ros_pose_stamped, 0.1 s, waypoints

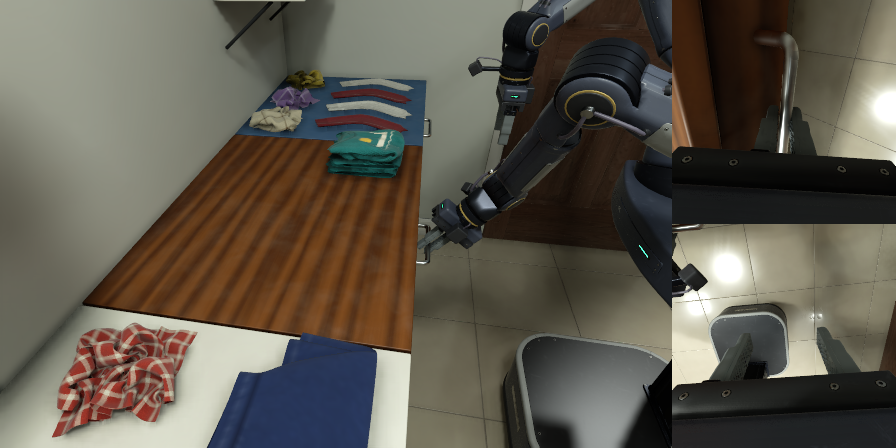R 411 -245 926, 1 0 -100, 0 -100 0, 70. L 560 -37 720, 63 1 -77, -77 -1 -63, 12. Base. Camera 598 720 1349, 18 -77 -61, -98 -21 -3
right_pose: {position: {x: 0.4114, y: -0.2453, z: 0.9263}, orientation: {x: 1.000, y: 0.001, z: 0.003, w: 0.002}}
right_gripper: {position: 0.0697}
left_pose: {position: {x: 0.5600, y: -0.0373, z: 0.7199}, orientation: {x: -0.669, y: 0.663, z: -0.234, w: 0.240}}
left_gripper: {position: 0.0118}
base: {forward: 0.0000, left: 0.0000, turn_left: 0.000}

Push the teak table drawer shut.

right_pose: {position: {x: 0.4115, y: -0.2457, z: 0.9261}, orientation: {x: 1.000, y: 0.001, z: 0.003, w: 0.002}}
left_pose: {position: {x: 0.5677, y: -0.0380, z: 0.7210}, orientation: {x: -0.668, y: 0.661, z: -0.240, w: 0.243}}
left_gripper: {position: 0.0000}
